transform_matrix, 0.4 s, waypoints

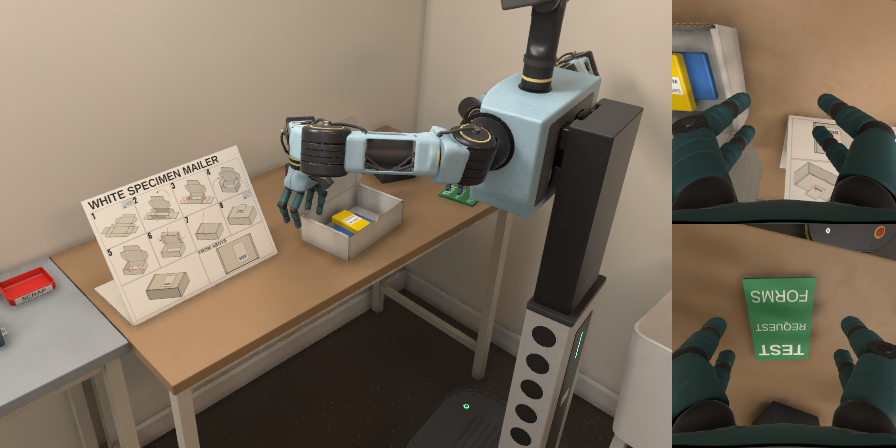R 339 -318 59, 0 -1 -100, -4 100 -1, 106, tips 19 -61 131, 19 61 131, -19 61 131, -19 -60 131. L 484 247 153, -1 0 -100, 1 100 0, 61, tips 18 39 131, 19 -38 131, -19 -38 131, -19 38 131. Base. Camera -428 1284 991, 52 -67 -53, -78 -62 1
right matrix: -0.999 -0.037 0.000 0.339 -0.037 0.999 -0.006 -0.318 0.001 -0.006 -1.000 0.059; gripper: 0.106; thumb: 0.019 -0.061 0.131; index: 0.019 0.061 0.131; middle: -0.019 0.061 0.131; ring: -0.019 -0.060 0.131
left matrix: -1.000 0.012 -0.006 0.484 0.012 1.000 -0.003 0.247 0.006 -0.004 -1.000 0.153; gripper: 0.061; thumb: 0.018 0.039 0.131; index: 0.019 -0.038 0.131; middle: -0.019 -0.038 0.131; ring: -0.019 0.038 0.131
base: 0.000 0.000 0.000

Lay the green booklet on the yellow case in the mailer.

right matrix: -0.999 -0.045 -0.001 0.341 -0.045 0.999 -0.006 -0.322 0.002 -0.006 -1.000 0.034; gripper: 0.096; thumb: 0.019 -0.057 0.131; index: 0.019 0.056 0.131; middle: -0.019 0.056 0.131; ring: -0.019 -0.056 0.131
left matrix: -1.000 0.012 -0.006 0.484 0.012 1.000 -0.003 0.247 0.006 -0.003 -1.000 0.153; gripper: 0.060; thumb: 0.018 0.038 0.131; middle: -0.019 -0.039 0.131
